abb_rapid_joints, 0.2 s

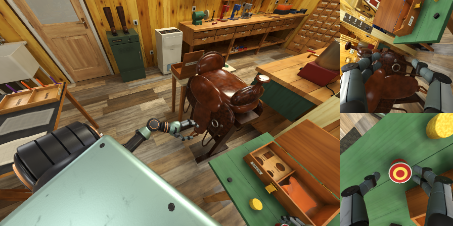R joints -23 55 110 50 -79 -12, 330 -432 56, 1 1 -100, 88 47 1, 71, tips 0 -45 146, 12 44 146, -12 44 147. L joints -14 18 112 79 -53 -39, 471 124 187, 56 -78 -29, -52 -6 -85, 67, tips 0 43 145, 12 -42 147, -12 -41 147. Torso joints 749. Base. Camera 115 43 756, 53 36 -77, 57 -82 0
T_ROB_R: MoveAbsJ [-22.6,54.6,110.2,50.2,-79.4,-11.5], vmax, fine, tool0;
T_ROB_R: g_MoveTo 71.2;
T_ROB_R: Set_thumb [0.0,-44.7,145.6];
T_ROB_R: Set_index [11.5,43.8,146.5];
T_ROB_R: Set_middle [-11.5,43.5,146.7];
T_ROB_L: MoveAbsJ [-14.3,17.5,112.5,79.4,-52.9,-39.5], vmax, fine, tool0;
T_ROB_L: g_MoveTo 67.1;
T_ROB_L: Set_thumb [0.0,42.7,145.0];
T_ROB_L: Set_index [11.5,-41.8,146.8];
T_ROB_L: Set_middle [-11.5,-41.3,146.5];
Set_torso [748.9];
Set_base [0.0,0.0,0.0];

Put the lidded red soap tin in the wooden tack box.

T_ROB_R: MoveAbsJ [-21.9,52.5,109.0,48.5,-79.7,-12.9], vmax, fine, tool0;
T_ROB_R: g_MoveTo 71.4;
T_ROB_R: Set_thumb [0.0,-44.8,145.6];
T_ROB_R: Set_index [11.5,44.2,146.5];
T_ROB_R: Set_middle [-11.5,44.2,146.7];
T_ROB_L: g_MoveTo 67.2;
T_ROB_L: Set_thumb [0.0,42.5,145.0];
T_ROB_L: Set_index [11.5,-41.6,146.7];
T_ROB_L: Set_middle [-11.5,-41.4,146.5];
